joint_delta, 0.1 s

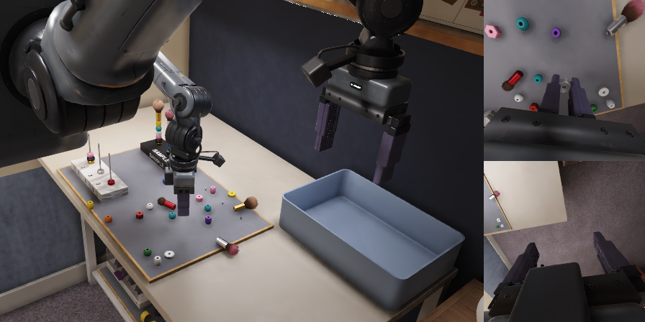R joints 3 132 6 126 -68 38 135, 344 -409 485, 0 0 -100, 0 -100 0, 94. L joints 75 21 -112 96 -63 -17 -47, 395 89 80, 0 0 -100, -51 -86 0, 19. Torso joints 688. Base. Camera -151 -746 792, 57 66 -49, 78 -62 7

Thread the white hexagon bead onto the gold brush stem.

R499501500500500500500500 L526584491577501496451496 B500500500
